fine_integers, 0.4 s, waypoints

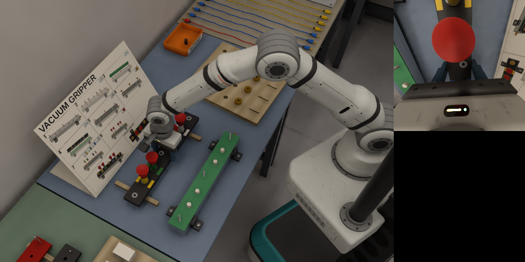R 427 483 52, 0 0 -100, 87 49 0, 56. Base. Camera -238 788 1177, 49 -32 -81, -54 -84 0
42742,48315,5176,15923,27060,10,5586,0,0,0

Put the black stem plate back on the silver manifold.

39764,46710,11294,15957,27027,21,4590,91,1,1
